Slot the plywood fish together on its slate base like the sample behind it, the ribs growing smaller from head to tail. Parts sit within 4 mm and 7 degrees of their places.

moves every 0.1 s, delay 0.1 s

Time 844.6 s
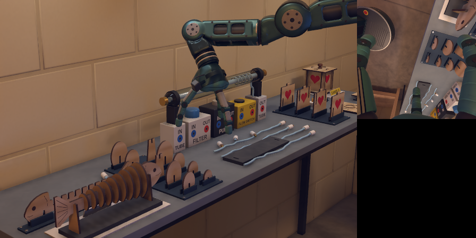C517 R520616631500600500445500584148t500416653i573542653m427542653e574545630

hold
B502500503
B508500513
B515500526
R498501500 B523501540
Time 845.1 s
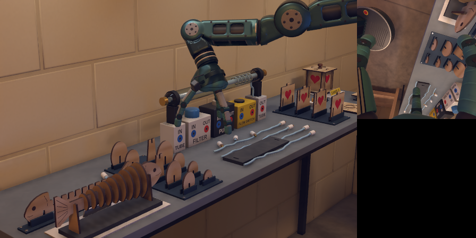C517 R518615628500600500443500582148t500416653i573542653m427542653e571545630

B530501551
B537502560
B542502568
R499500499 B545503575
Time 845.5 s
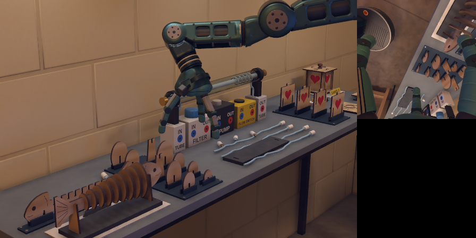C517 R507616617500600500432500573148t500416653i573542653m427542653e561545627

R500500499 B547503578
B548504580
B548504579
B546503576
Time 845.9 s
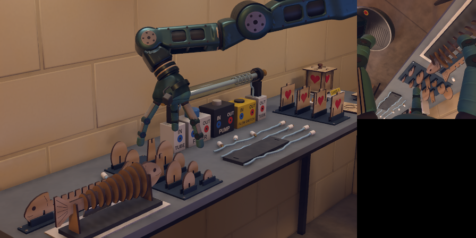C517 R493615595500600500417500555148t500416653i573542653m427542653e544545617

B544503570
B539503564
B533502555
B527502543
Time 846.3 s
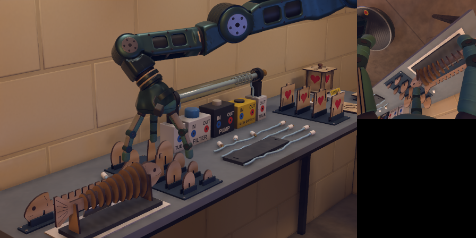C517 R484616573500600500407500536148t500416653i573542653m427542653e528545603

R502499500 B520501531
B512501519
R501499502
hold
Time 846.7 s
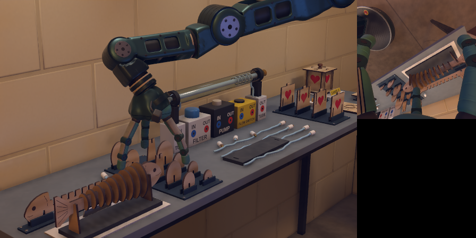C517 R482616566500600500405500530148t500416653i573542653m427542653e525545599

hold
hold
hold
R498501500
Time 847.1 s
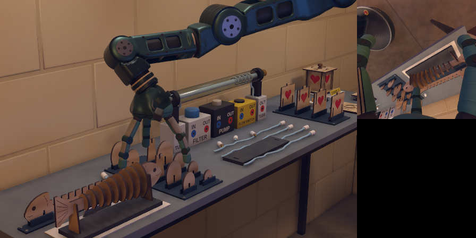C517 R483615566500600500405500530148t500416653i573542653m427542653e525546600

hold
hold
hold
B500500500
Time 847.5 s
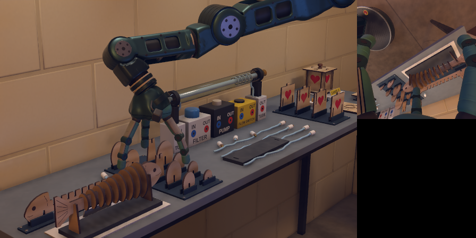C517 R483616566500600500405500530148t500416653i573542653m427542653e524545599

B494500500
B480500500
B464500501
B454500504
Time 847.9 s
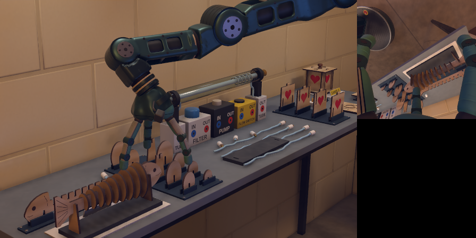C517 R485616566501600500405501531148t500416653i573542653m427542653e527545599

B454499505
B463499505
B480499503
hold
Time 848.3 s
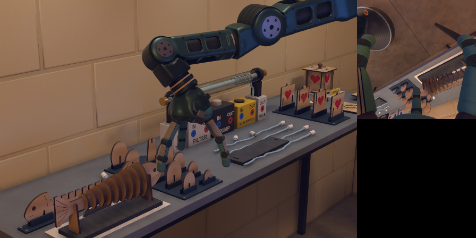C517 R506614558499600500405499530148t500416653i573542653m427542653e544545593

hold
hold
hold
hold
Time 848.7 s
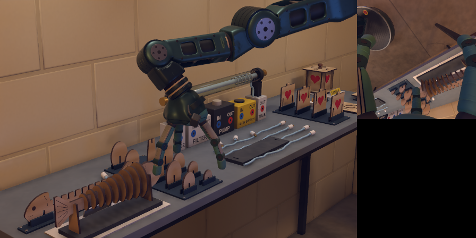C517 R502616559501600500405501530148t500416653i573542653m427542653e546545592

hold
hold
hold
B500500500
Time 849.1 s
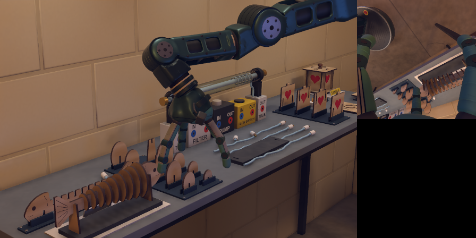C517 R505615559500600500405500530148t500416653i573542653m427542653e546545592

B506500502
B520500507
B536500513
B546501517
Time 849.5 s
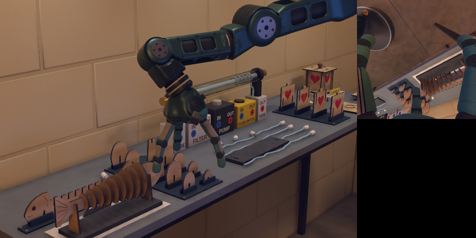C517 R501615559499600500404499529148t500416653i573542653m427542653e543545593

B547501518
B540501514
B525500508
hold
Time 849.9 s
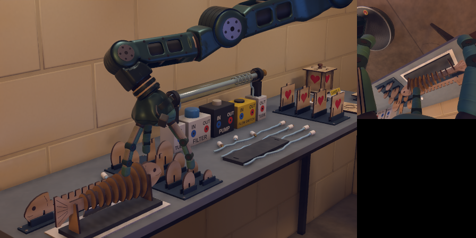C517 R483617559501600500403501525148t500416653i573542653m427542653e527545594

hold
R511495498
hold
hold
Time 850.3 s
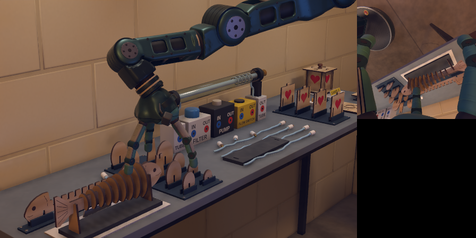C517 R487615557499600500403499524148t500416653i573542653m427542653e525545593

hold
hold
hold
hold
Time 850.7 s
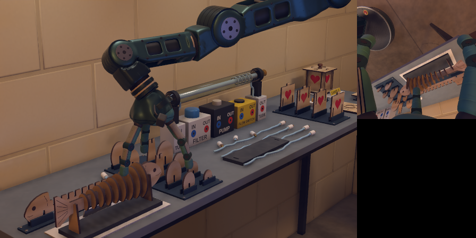C517 R484616558500600500403500525148t500416653i573542653m427542653e525545594

hold
hold
B492500500
B477500499
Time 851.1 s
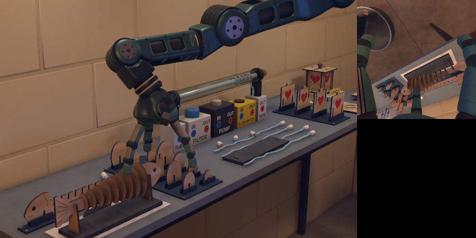C517 R485615558500600500403500525148t500416653i573542653m427542653e525545594

B461500498
B453500497
B456500497
B467500498
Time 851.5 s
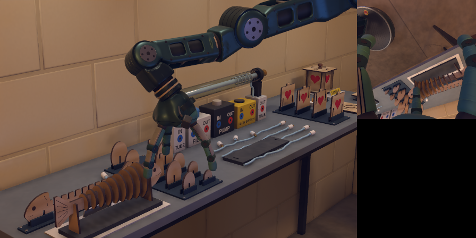C517 R500616554500600500403500525148t500416653i573542653m427542653e538545591

B484500499
hold
hold
hold
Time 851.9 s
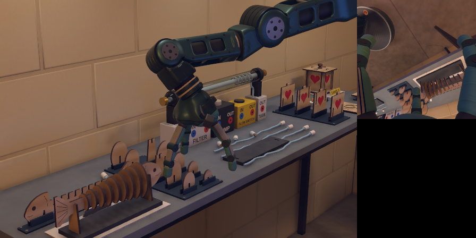C517 R506615553500600500403500525148t500416653i573542653m427542653e546545589

hold
hold
hold
hold
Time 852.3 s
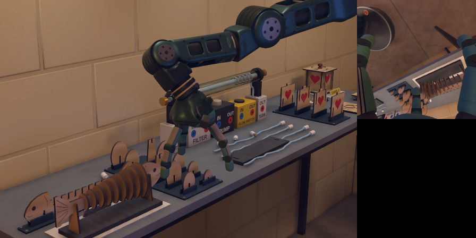C517 R507615553500600500403500525148t500416653i573542653m427542653e546545589

hold
hold
hold
B504500501
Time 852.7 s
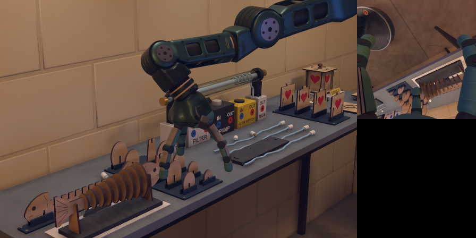C517 R505616553500600500403500525148t500416653i573542653m427542653e546545589

B516500503
B532500505
B543500507
B544500507
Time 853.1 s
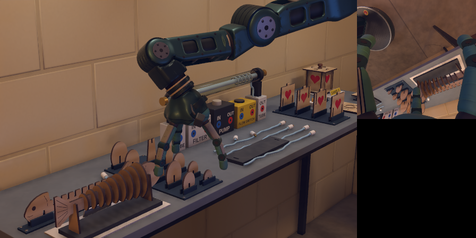C517 R498615554499600500403499524148t500416653i573542653m427542653e536545590

B534500506
B517500504
hold
hold
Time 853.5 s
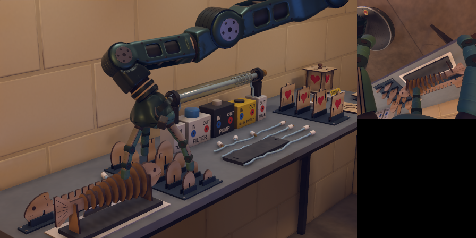C517 R485617556501600500403501523148t500416653i573542653m427542653e527545591

hold
hold
hold
hold
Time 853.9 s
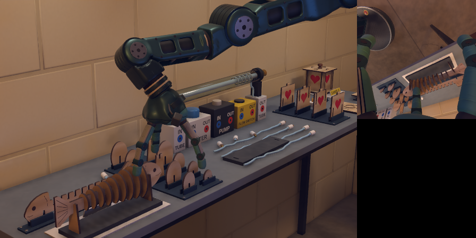C517 R489615555499600500403499523148t500416653i573542653m427542653e528545591

hold
hold
hold
hold
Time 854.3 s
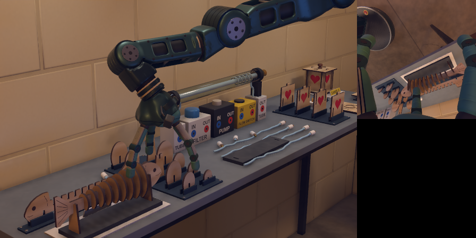C517 R488616555500600500403500523148t500416653i573542653m427542653e527545592

R490504505499499503500t500505500i496498500m504498500e497490503
R477508510497497507500t500508500i494496500m506496500
R469509513497495511500t500509500e497509510
R467510515497494513500t500508502i488493503m512493503
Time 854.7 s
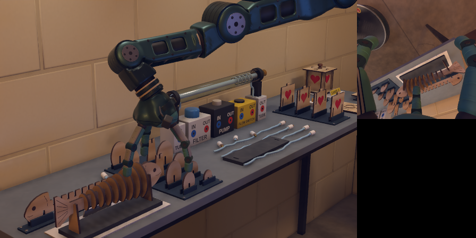C517 R483617558493600497402494520140t500422653i568539653m432539653e526543593

R470509521499490513500t500499500i499499500m501499500
R473508530501486510500t500502499i496498499m504498499
R476509537504483508500t500507499i494497498m506497498
R477508539505483507500t500510499i492496499m508496499e495509515
